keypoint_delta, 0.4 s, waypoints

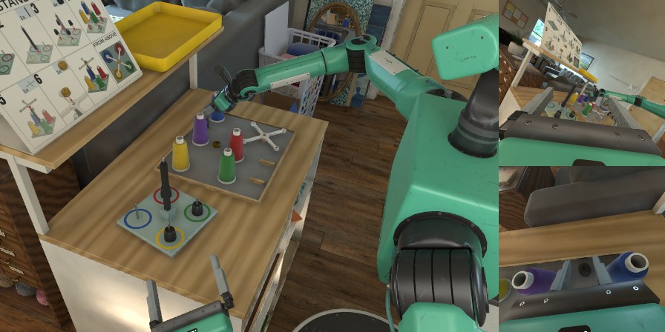R -103 785 1235, -68 70 22, 31 0 95, 43. L -75 616 427, -31 -20 93, 90 -36 23, 110. Base. Camera 865, 4 64 77, 100 -7 0

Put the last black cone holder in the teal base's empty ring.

R501545499500499502500498502 L500500500 B500500500
